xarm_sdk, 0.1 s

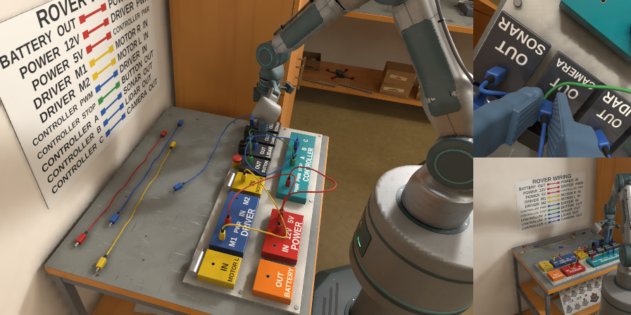R 510 -231 66, 0 3 -100, -32 95 3, 11. Base. Camera 391 710 726, 16 -75 -65, -97 -25 5
arm.set_servo_cartesian([509.6, -231.4, 65.6, 178.1, 0.6, -161.5])
arm.set_gripper_position(108)
base.move(0.0, 0.0, 0.0)

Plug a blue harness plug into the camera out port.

arm.set_servo_cartesian([511.5, -221.4, 66.4, 178.1, 0.6, -161.5])
arm.set_gripper_position(0)
base.move(0.1, 0.0, 0.0)
